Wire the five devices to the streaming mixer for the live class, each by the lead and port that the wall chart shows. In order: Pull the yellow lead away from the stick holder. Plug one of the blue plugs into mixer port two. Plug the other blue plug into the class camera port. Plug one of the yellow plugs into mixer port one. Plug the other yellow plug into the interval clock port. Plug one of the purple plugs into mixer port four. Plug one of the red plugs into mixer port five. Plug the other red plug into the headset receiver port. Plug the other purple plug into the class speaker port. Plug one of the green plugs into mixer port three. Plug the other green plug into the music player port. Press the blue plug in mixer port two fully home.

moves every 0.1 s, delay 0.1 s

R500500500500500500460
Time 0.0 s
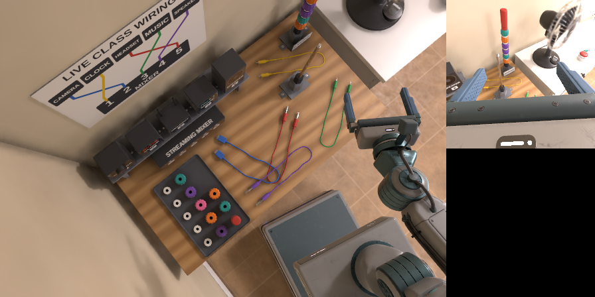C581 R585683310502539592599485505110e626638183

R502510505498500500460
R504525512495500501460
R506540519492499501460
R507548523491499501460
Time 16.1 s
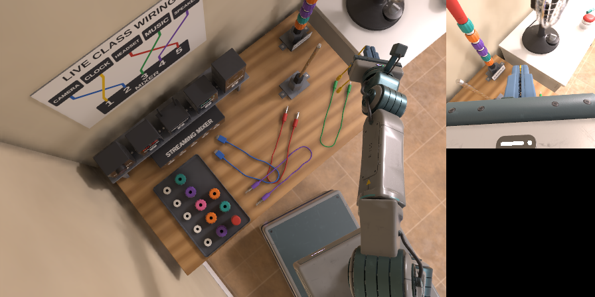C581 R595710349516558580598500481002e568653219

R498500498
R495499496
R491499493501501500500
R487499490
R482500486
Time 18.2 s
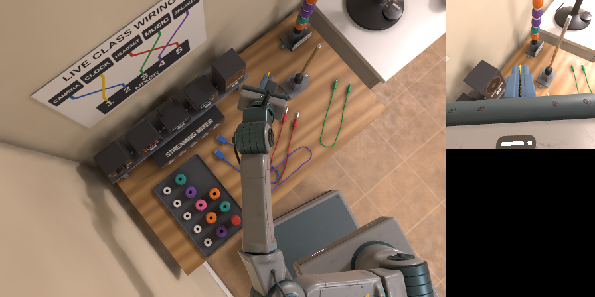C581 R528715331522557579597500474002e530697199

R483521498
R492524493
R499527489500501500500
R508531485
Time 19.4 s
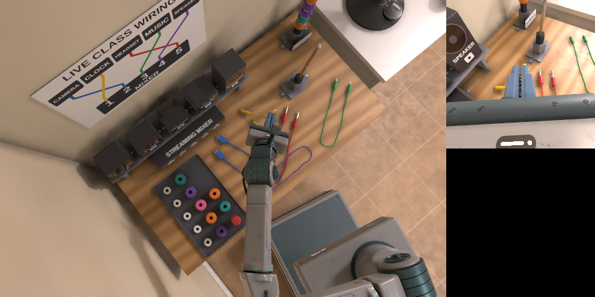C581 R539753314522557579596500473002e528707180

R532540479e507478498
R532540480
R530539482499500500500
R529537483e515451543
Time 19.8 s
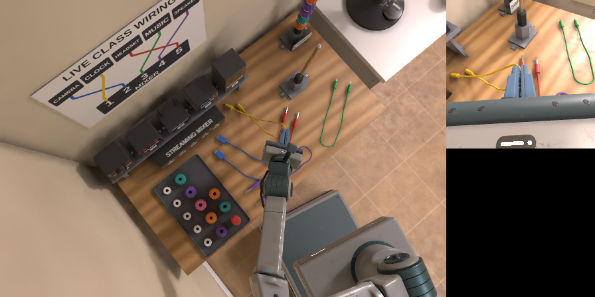C581 R552769305521556580597500474002e531698179

R526534484499499500500e514461547
R521530485e508479540
R518527487500499500500e502493531
R516523490e498502523
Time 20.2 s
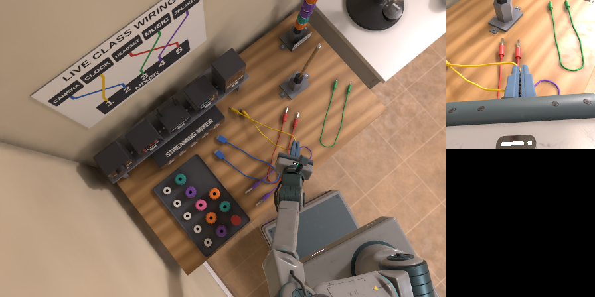C581 R562783298520557580597500475002e536683196

R514519491e498505518
R511515493e497505513
R508512495499499500500e498505510
R506508497e498504507
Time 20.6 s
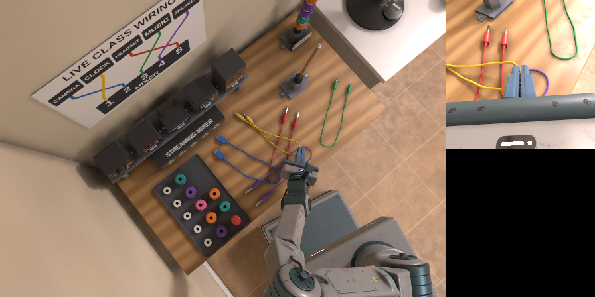C581 R568791294520557580597500476002e535685204

R504505498e499503505
R503502499
hold
hold
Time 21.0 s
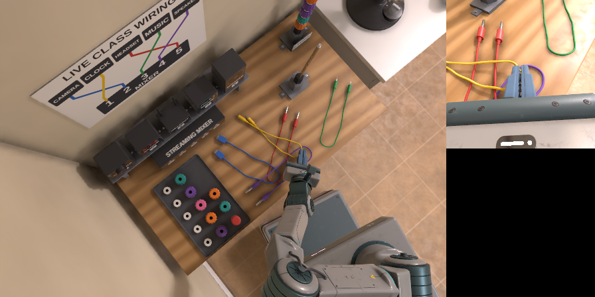C581 R569794294519557580597500476002e535686206

hold
R500500500500500500540
R500500500500500500540
R500500500500500500540
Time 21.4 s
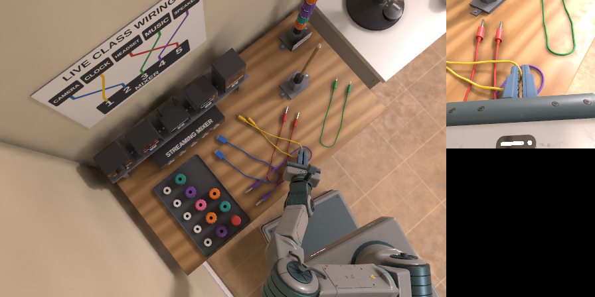C581 R569794294519557580597500476020e535686206

R500500500500500500540
R500500500500500500540
R500500500500500500518
hold
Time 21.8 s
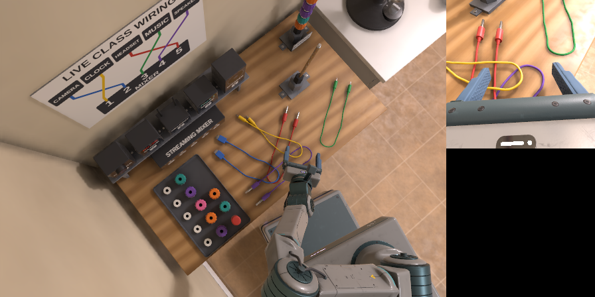C581 R569794294519557580597500476100e535686206

hold
R499492497
R498477491
R496461486
R493452484500498500500e527463454
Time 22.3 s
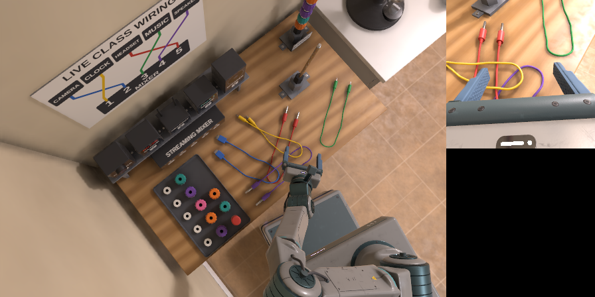C581 R569790292519557580597500477100e537682203

R486450488498494500500e534461458
R478453496496489501500e539459473
R470458506493485501500e543457492
R464462512492481500500e546458508
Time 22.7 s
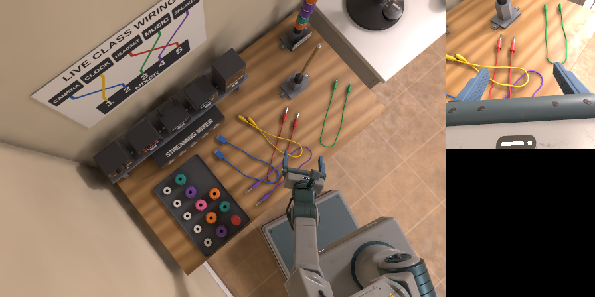C581 R563770287512560579599500485100e550666188

R460463514491478500500e546462515
R459463515491477500500
R458462514491476499500
R458462514491476498500
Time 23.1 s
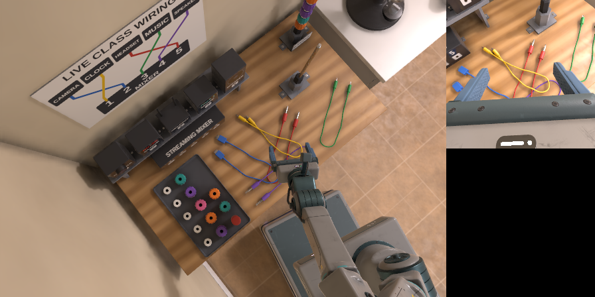C581 R548755292490569572599499514100e568651192

R460465512491475497500
R462470510492474497500e526488528
R465477507494473497500
R468484503496473498500
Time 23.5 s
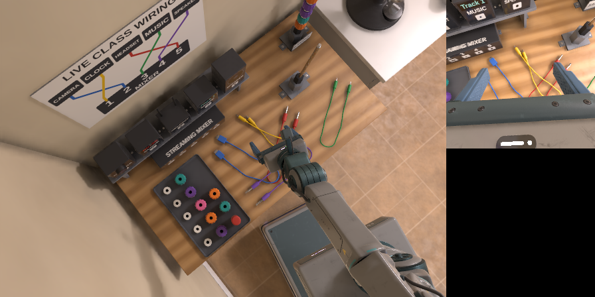C581 R532741298471578556588499547100e580644201

R472491499497472499500
R475498496498472500500
R478504493500472501500
R480511490500472502500
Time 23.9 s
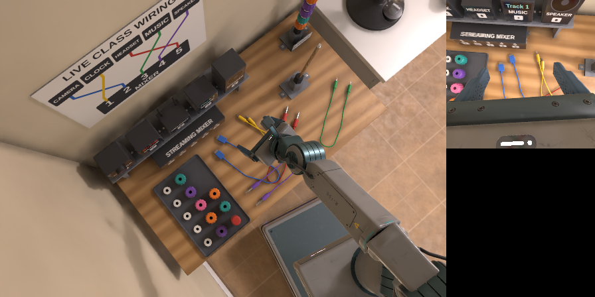C581 R520736298455581538564499577100e587642213

R484516488500472504500
R487521486501473505500
R490526483501473506500
R492530480501473507500
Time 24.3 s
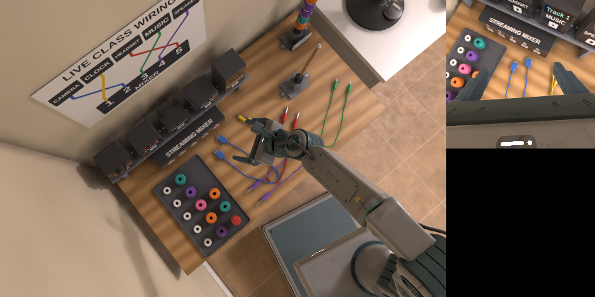C581 R513742294441578519530499596100e587644224

R495533480500473508500
R496535479499473508500
R497535478499473508500
R497535477498473508500
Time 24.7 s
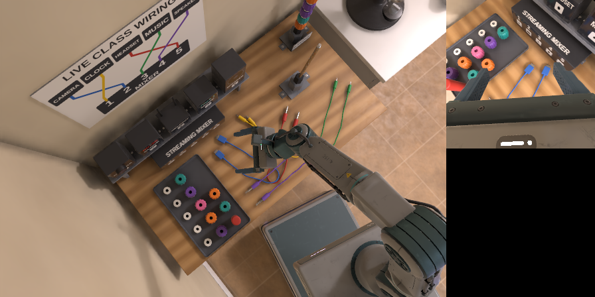C581 R510755285431572495492500600100e583650236

R499534477497474508500
R499533479497475507500
R500533480497477506500
R500533483497480505500
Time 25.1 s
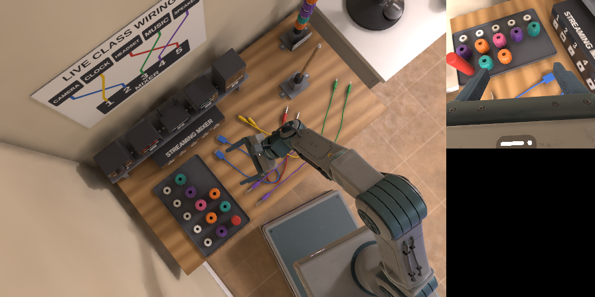C581 R509769276431564467457500590100e577662250

R500532488497486504500
R500530494498492502500
R501523497
R500512498500499500500
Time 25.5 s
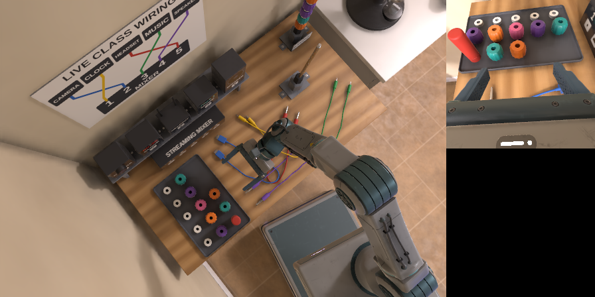C581 R509782271436559450439500579100e571674260

hold
hold
hold
R493507495
R486514489
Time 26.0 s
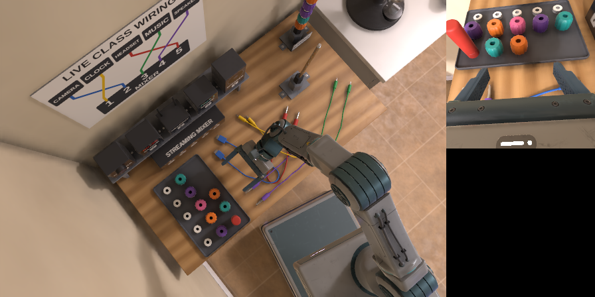C581 R509785271437559450438500578100e571676261

R484518487
R488517490
R493516494
R496513496
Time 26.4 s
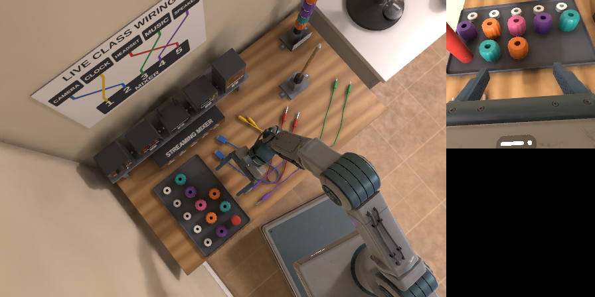C581 R504791267437559450438500578100e567680262

R498509498
R499506500
R500504500
hold
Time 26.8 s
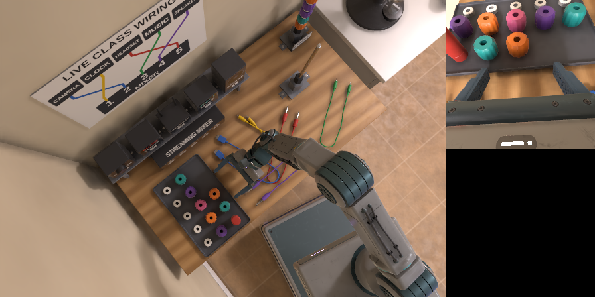C581 R502795266437559450438500578100e565684263

hold
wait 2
R500501500
R500503500
R500505500
